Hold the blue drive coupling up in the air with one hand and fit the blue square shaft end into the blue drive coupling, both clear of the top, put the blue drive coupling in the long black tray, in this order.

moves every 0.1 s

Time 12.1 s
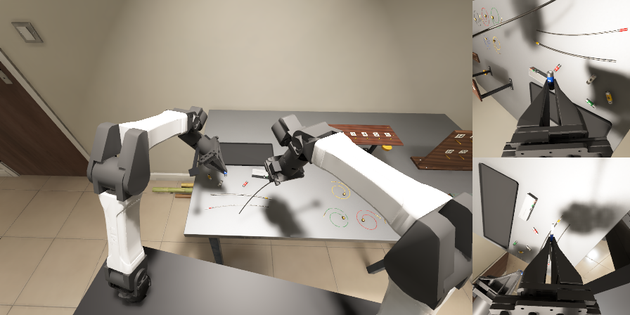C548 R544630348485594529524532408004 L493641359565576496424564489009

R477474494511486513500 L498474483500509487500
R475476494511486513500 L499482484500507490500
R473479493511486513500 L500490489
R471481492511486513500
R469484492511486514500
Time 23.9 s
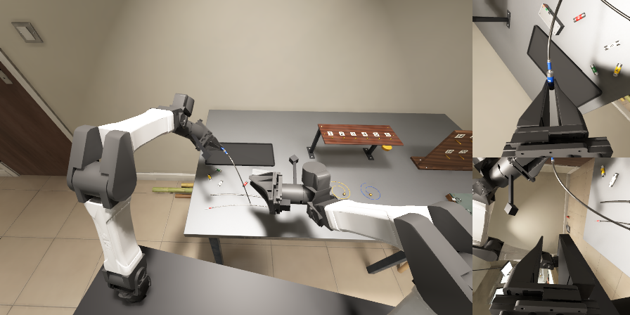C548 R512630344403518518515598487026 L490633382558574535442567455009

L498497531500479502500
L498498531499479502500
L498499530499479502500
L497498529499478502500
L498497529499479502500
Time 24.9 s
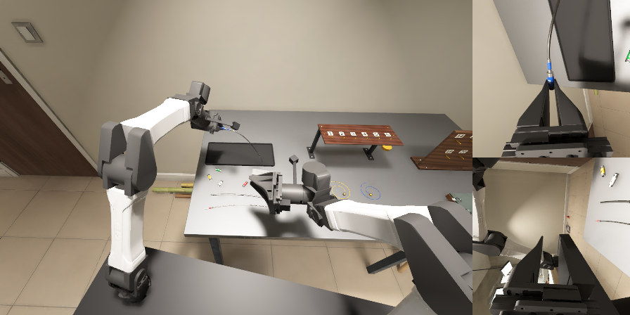C548 R512630344403518518515598487026 L487632410516579559482561423009

L492525523494483502500
L488542516492489502500
L487553508491495502500
L486557504491497501500
L487557502491499501500
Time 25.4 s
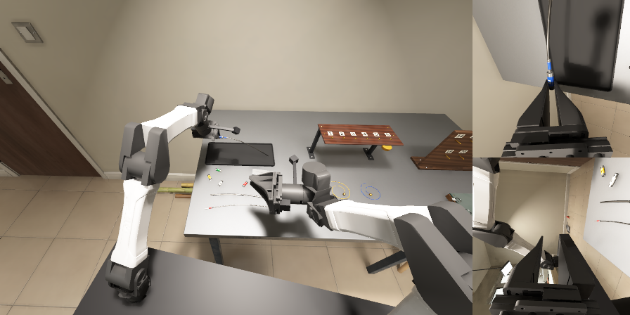C548 R512630344403518518515598487026 L482653416506587549491549414009

L491557501491500501500
L494550501494500501500
L496540502496500500500
L498529502
L500522501
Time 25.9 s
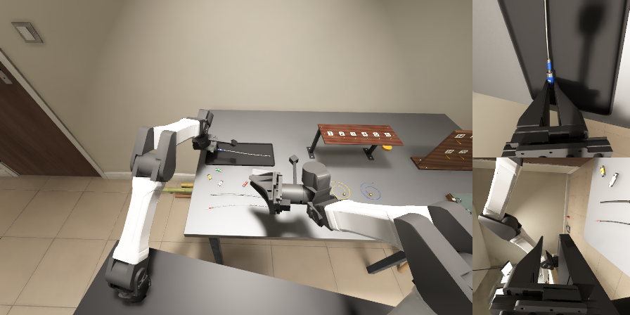C548 R512630344403518518515598487026 L479673416505591542491542410009

L500513501
hold
hold
L499506496
L499506497498500501512
L499503498
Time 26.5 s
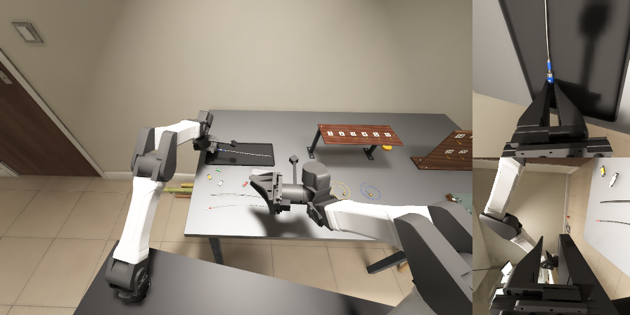C548 R512630344403518518515598487026 L480674417505590544491544411011

L499499500
hold
L499499496497500501509
L499489496
L498480492
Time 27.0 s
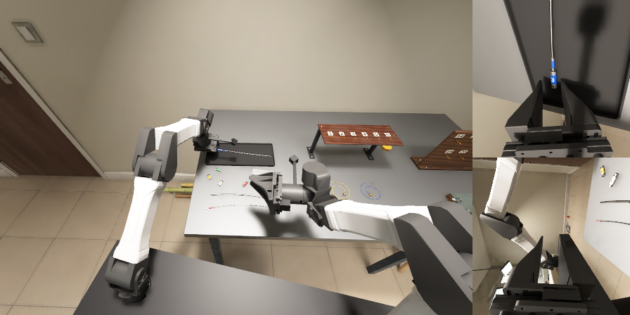C548 R512630344403518518515598487026 L480672418505591542491542410030

L498464491500500500500
L499453491
L498447490
L498448490
L498455490
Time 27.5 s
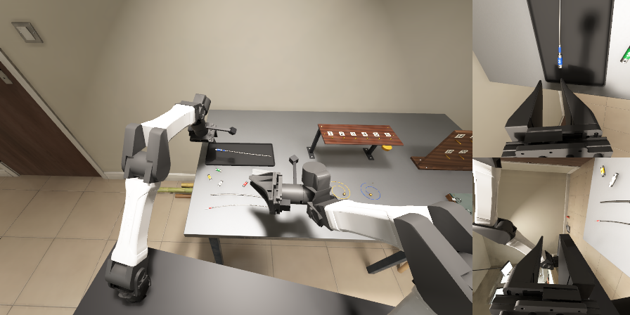C548 R512630344403518518515598487026 L479651413505591542491542410030

L499466492501500500500
L499480495
hold
hold
L500498500
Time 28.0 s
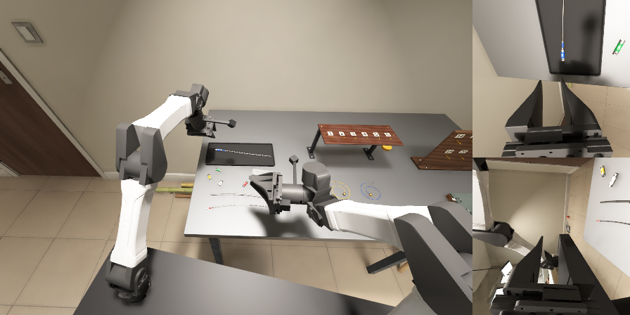C548 R512630344403518518515598487026 L479643411505590543491543410030

hold
hold
hold
hold
hold
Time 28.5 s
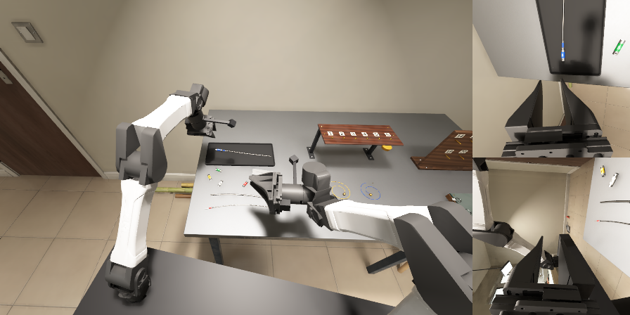C548 R512630344403518518515598487026 L479642411505590543491543410030

hold
hold
hold
hold
hold
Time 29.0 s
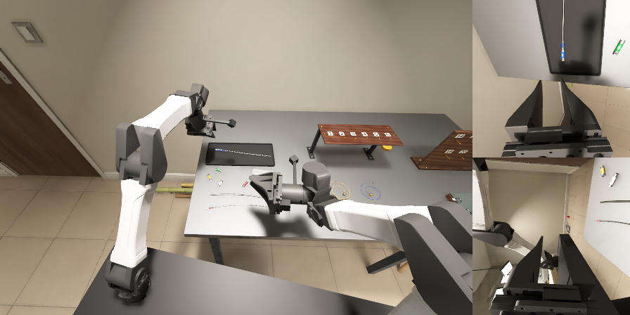C548 R512630344403518518515598487026 L479642411505590543491543410030

done
